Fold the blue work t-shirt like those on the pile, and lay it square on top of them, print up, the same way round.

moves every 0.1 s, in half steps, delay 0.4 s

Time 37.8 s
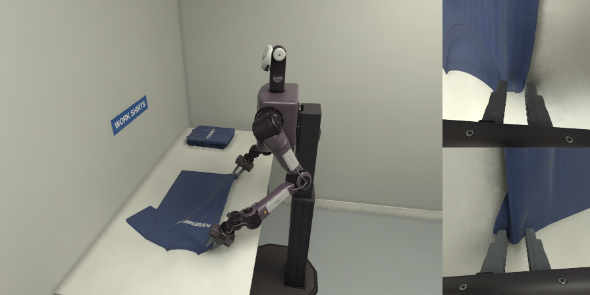C528 R513773669445582513420443518022e618689632 L478773514444582512580557481021e581700542

R488448501493500471500 L488448503493500471500
R485462504495500478500 L483460503495500478500
R484476506496500485500 L486476502496500485500e450516456
R487484505497500488500 L488484503497500488500e456508446
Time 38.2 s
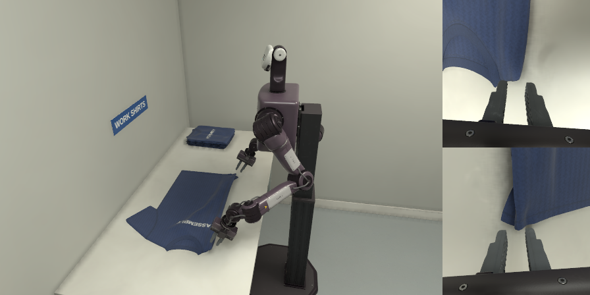C528 R518765668457590510413455520022e621686631 L483765513457590510587545480021e582700540

R489484504499500488500 L483480499498500490500e464490403
R490484502498500490500 L487482501498500490500e476462362
L498494504e486464398
R500496500 L504500502502500496500e495484463
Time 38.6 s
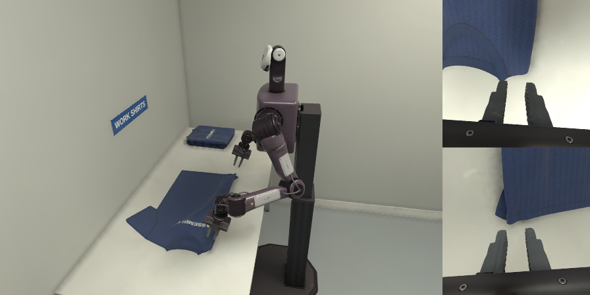C528 R515757669471595507407470521022e614692632 L479757514471595506593530479021e572704531

L505498504e498498495
R503500503
hold
hold
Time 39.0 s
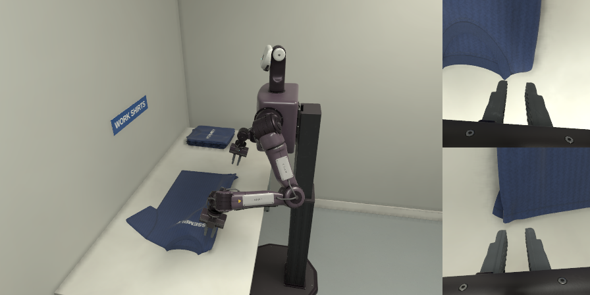C528 R513755669476597506405476522022e609696633 L477755514476597505595524478021e567699509

hold
hold
R501500503
hold
